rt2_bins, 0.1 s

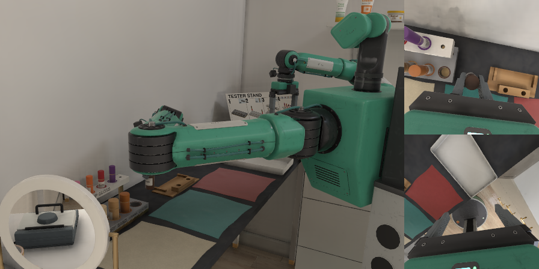R 485 -122 266, 0 0 -100, 0 -100 0, 110. L 497 471 107, 31 17 -94, 49 -87 0, 29. Base. Camera -581 1009 567, 79 -55 -26, -56 -83 3

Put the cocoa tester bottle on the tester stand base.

0 128 128 128 128 128 128 0 121 139 127 128 128 128 255 128 128 128
